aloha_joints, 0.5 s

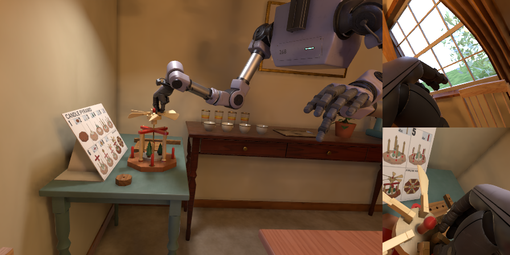R joints 22 1 87 -37 -99 65, 514 -381 263, -6 -2 -100, 24 -97 1, 17, tips 15 31 124, 22 62 125, 5 62 125, -12 42 57, -27 39 53. L joints -36 22 134 -29 -33 60, 388 333 342, 61 -1 -79, -77 -26 -58, 96, tips 15 12 123, 26 -105 124, 5 -106 125, -16 -106 122, -40 -102 103. Torso joints 679. Base. Camera 838 613 406, -44 -87 -20, -90 44 7
[-0.626, 0.392, 2.338, -0.506, -0.568, 1.039, 1.00, 0.015, 0.012, 0.123, 0.026, -0.105, 0.124, 0.005, -0.106, 0.125, -0.016, -0.106, 0.122, -0.040, -0.102, 0.103, 0.376, 0.017, 1.517, -0.638, -1.725, 1.143, 0.17, 0.015, 0.031, 0.124, 0.022, 0.062, 0.125, 0.005, 0.062, 0.125, -0.012, 0.042, 0.057, -0.027, 0.039, 0.053, 0.679, 0.000, 0.000, 0.000]

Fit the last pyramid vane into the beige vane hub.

[-0.627, 0.392, 2.338, -0.506, -0.568, 1.040, 1.00, 0.015, 0.012, 0.123, 0.026, -0.105, 0.124, 0.005, -0.106, 0.125, -0.016, -0.106, 0.122, -0.040, -0.102, 0.103, 0.399, 0.018, 1.560, -0.644, -1.778, 1.102, 0.21, 0.015, 0.030, 0.124, 0.022, 0.064, 0.126, 0.005, 0.064, 0.125, -0.012, 0.040, 0.065, -0.027, 0.038, 0.059, 0.679, 0.000, 0.000, 0.000]
